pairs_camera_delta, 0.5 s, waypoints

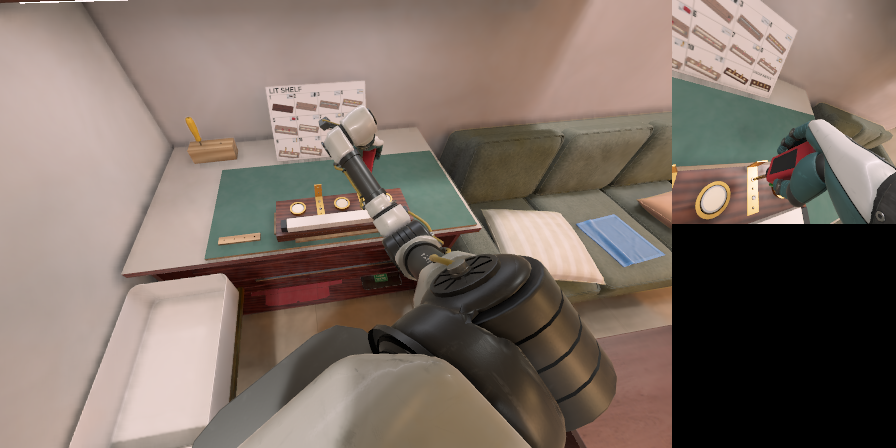R 84 -196 793, 1 61 79, 39 -73 56, 35, tips 9 21 124, 22 69 125, 5 73 125, -13 75 122, -28 87 110. Base. Head -38 52. Camera 711, 0 -61 -79

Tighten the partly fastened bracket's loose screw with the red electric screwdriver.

position x=+0 y=+1 z=-7 rotation rx=+0.2 ry=-10.9 rz=-14.2 grip=-15 thumb thumb_x=+21 thumb_y=+46 thumb_z=-21 index index_x=-2 index_y=-20 index_z=-7 middle middle_x=+0 middle_y=-14 middle_z=-4 ring ring_x=+0 ring_y=-9 ring_z=-2 little little_x=+0 little_y=+0 little_z=+0 | base forward=+0 left=+0 turn_left=+0.0 | head pan=+0.1 tilt=+0.0
